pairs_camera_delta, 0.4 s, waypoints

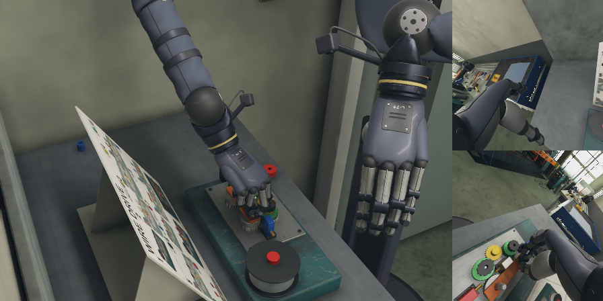R 48 108 1080, 0 78 62, 75 42 -52, 15, tips 15 31 124, 24 62 125, 6 61 125, -10 42 58, -22 41 53. L 192 58 734, 0 78 62, 26 -60 76, 96, tips 15 12 123, 21 -106 124, 4 -106 125, -13 -107 122, -28 -104 102. Camera 1739, 0 -78 -62

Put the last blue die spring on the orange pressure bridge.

R: position x=+0 y=+0 z=+0 grip=+11 thumb thumb_x=+0 thumb_y=-5 thumb_z=+0 index index_x=+0 index_y=+6 index_z=+0 middle middle_x=+0 middle_y=+6 middle_z=+0 ring ring_x=+1 ring_y=-3 ring_z=+4 little little_x=+1 little_y=-2 little_z=+3 | L: position x=+0 y=+0 z=+0
